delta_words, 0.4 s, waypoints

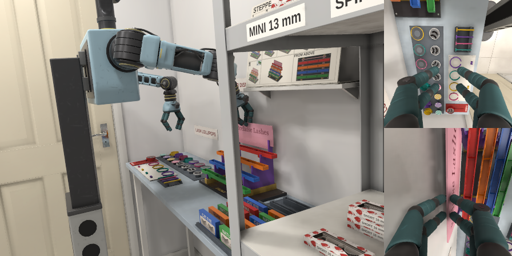R 216 184 1310, 33 93 13, -85 35 -39, 6, tips 19 -11 131, 19 11 131, -19 11 130, -19 -11 131. L -111 206 1499, 1 100 0, -91 1 -42, 32, tips 19 24 131, 19 -24 132, -19 -25 132, -19 24 131. Base. Camera 451, -1 14 99, 100 9 0

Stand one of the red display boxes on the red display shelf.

R left 41 up 19 near 27 tipaway 0 open 8t500495500i500504500m500504501r500496500 L right 0 tipaway 0 close 1t500500500i500500500m500500500r500500500 B500500500
